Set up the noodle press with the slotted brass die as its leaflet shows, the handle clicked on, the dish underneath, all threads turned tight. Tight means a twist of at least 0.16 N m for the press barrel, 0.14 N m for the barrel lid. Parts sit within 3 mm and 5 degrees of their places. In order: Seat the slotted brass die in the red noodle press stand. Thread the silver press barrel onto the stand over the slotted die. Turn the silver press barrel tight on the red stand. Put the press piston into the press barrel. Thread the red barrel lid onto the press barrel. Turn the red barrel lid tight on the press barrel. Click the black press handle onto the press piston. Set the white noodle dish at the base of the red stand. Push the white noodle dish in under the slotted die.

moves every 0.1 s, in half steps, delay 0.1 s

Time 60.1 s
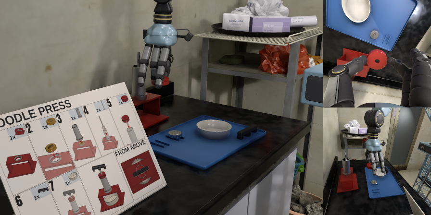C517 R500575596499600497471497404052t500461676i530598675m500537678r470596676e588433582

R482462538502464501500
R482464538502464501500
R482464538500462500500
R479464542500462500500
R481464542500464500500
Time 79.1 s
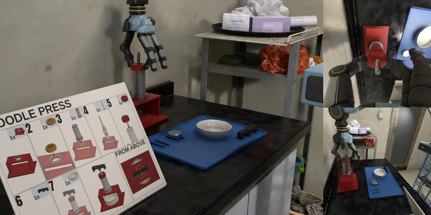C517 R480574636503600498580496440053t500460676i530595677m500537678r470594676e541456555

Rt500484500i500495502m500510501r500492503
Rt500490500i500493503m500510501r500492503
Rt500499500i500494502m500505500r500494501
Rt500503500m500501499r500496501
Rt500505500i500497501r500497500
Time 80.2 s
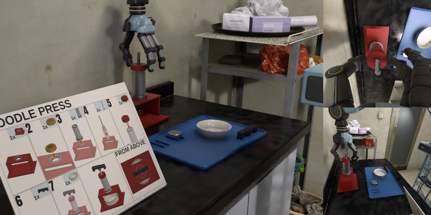C517 R480574636503600498580496440069t500454675i530581680m500546678r470577680e541456555

R500498500500488500500i500497500
R500498500500470500500t500499501i500497500r500496500
R501500502500442500500t500499501i500497500r500496500
R499500502500418500500t500499501i500496500r500496500
R499500502500406500500t500499500i500496500r500496500
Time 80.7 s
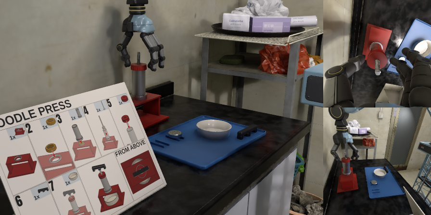C517 R480574637504600499597496476071t500452676i530576680m500546678r470571680e543455557

R500498500502404501500t500499500i500496500r500496500
R500498500502404501500i500496500
R500500500500404500500i500496500r500497500
R498500501500402500500r500497499
R499500502500404500500i500497500
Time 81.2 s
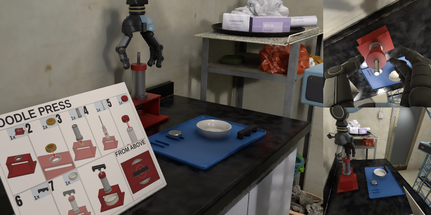C517 R480574637503600502580496560072t500451676i530570680m500546678r470566680e549451563

R498498499500404500500i500497500r500497499
R498500499500404500500i500497500r500496499
R498500499500404500500i500497499r500496499
R500500500500404500500i500497499r500496499
R500498500500404500500i500497499r500497500
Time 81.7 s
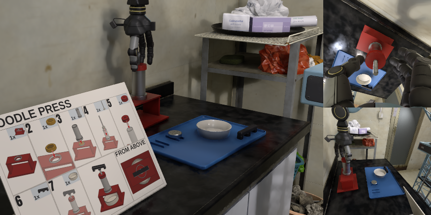C517 R479574637500600504503496600072t500451676i530565679m500546678r470560678e556448570

R500500500500404500500i500496499r500498500e535496536
R499500498502404501500i500496499
R501500498500406500500i500496499
R501498498500406500500i500497500
R500500500500408500500i500498500
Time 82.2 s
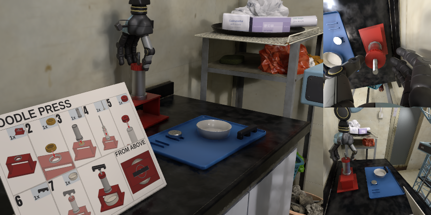C517 R479574637497600503425496566072t500451676i530560678m500546678r470559678e564448578

R500500500500408500500
R501500498500408500500
R501500498500408500500
R502500499500410500500
R502500501500410500500
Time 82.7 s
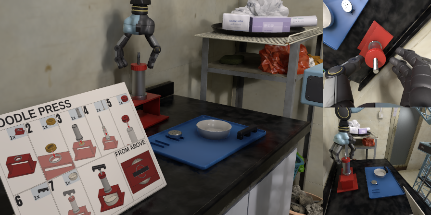C517 R479574636496600500401496487072t500451676i530559678m500546678r470559678e571451587

R500500500500408500500e525520535
R501500498500408500500
R502500499500410500500
R502502501500410500500
R502500501502408501500
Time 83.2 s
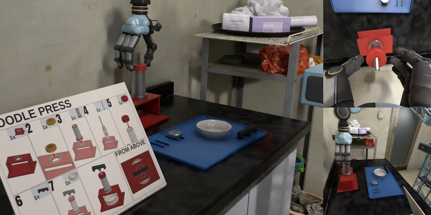C517 R479574636498600497444496417072t500451676i530559678m500546678r470559678e577456595

R502502501502408501500
R502500501500408500500
R502500501501408498500e515528527
R502500501500408500500
R502500501500410500500
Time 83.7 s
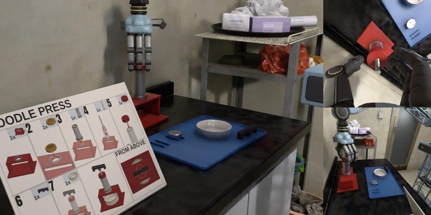C517 R480574636501600496526496403072t500451676i530559678m500546678r470559678e581462602

R502500501502410501500
R499500502502412501500
R500500500500428500500
R500502500500450500500
R500500500500474500500
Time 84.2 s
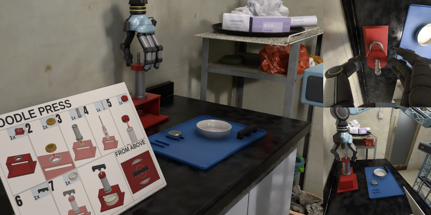C517 R480574637503600498582496442072t500451676i530559678m500546678r470559678e582467606

hold
hold
Ri500506500r500506500
R500500500500502500500t500504500i500562481m500496500r500562481
R501498498500504500500t500507500i500565478m500493500r500565479
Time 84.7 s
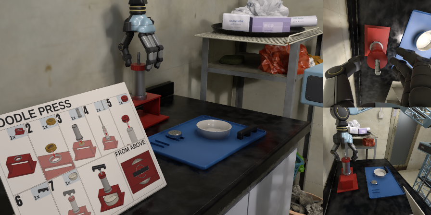C517 R480574637503600498584496445071t500451676i530572678m500546678r470572678e582467606

R501498498500506500500t500510500m500490500
R500498500500506500500t500512500m500489500
R500500500500508500500t500503500m500498500r500504496
R500500500500514500500t500504499i500500501m500493499r500499500
R501500498500530500500t500510498i500497503m500482496r500496504
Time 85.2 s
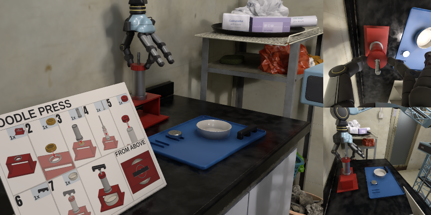C517 R480574636503600498579496439055t500460676i530624657m500538678r470622660e582466605

R501500498500548500500t500516496i500493506m500473492r500494505
R498500499500570500500t500516496i500493506r500493505e495488490
R498500499500584500500t500519495i500492506m500472492r500492506
R498498499498590499500i500492506r500492506
R498498499500592500500t500518496i500492506r500492505
